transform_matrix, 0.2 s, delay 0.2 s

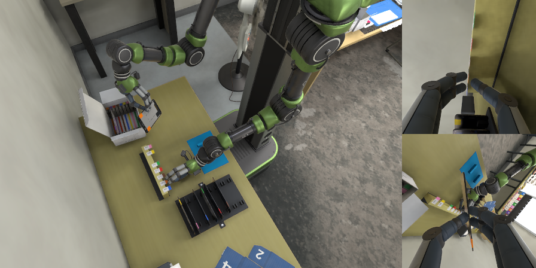R 536 -78 1056, -20 70 -68, -67 40 62, 0, tips 0 -8 145, 12 6 146, -12 6 147. L 595 176 859, 100 0 -2, -2 1 -100, 6, tips 0 12 145, 12 -12 146, -12 -12 146. Base. Camera 673 537 1963, -25 -38 -89, -84 55 0
right matrix: -0.711 -0.673 -0.203 0.536 -0.583 0.403 0.705 -0.078 -0.392 0.620 -0.680 1.056; gripper: 0.000; thumb: 0.000 -0.008 0.145; index: 0.012 0.006 0.146; middle: -0.012 0.006 0.147
left matrix: 0.004 -0.017 1.000 0.595 -1.000 0.007 0.004 0.176 -0.007 -1.000 -0.017 0.859; gripper: 0.006; thumb: 0.000 0.012 0.145; index: 0.012 -0.012 0.146; middle: -0.012 -0.012 0.146
base: 0.000 0.000 0.000

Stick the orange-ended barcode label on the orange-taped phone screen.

right matrix: -0.711 -0.673 -0.204 0.537 -0.583 0.403 0.705 -0.078 -0.393 0.620 -0.679 1.056; thumb: 0.000 0.006 0.138; index: 0.012 -0.007 0.140; middle: -0.012 -0.008 0.140
left matrix: 0.004 -0.019 1.000 0.597 -1.000 0.007 0.004 0.176 -0.007 -1.000 -0.019 0.858; gripper: 0.000; thumb: 0.000 0.006 0.145; index: 0.012 -0.006 0.146; middle: -0.012 -0.005 0.146
